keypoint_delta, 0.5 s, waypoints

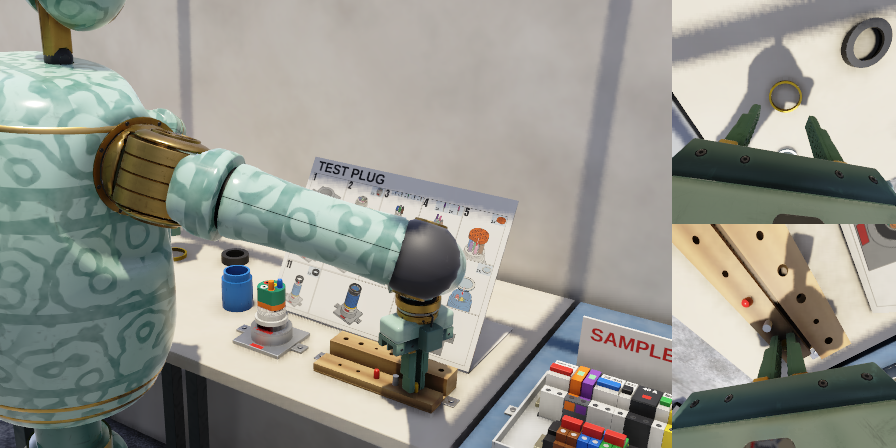R 135 718 1140, 0 100 0, 83 0 55, 9. L -347 672 1678, -1 100 0, 53 1 -84, 64. Base. Camera 748, 1 37 93, 100 -2 0

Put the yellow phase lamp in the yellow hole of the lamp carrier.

R501482499503499504495499499 L500500500 B500500500
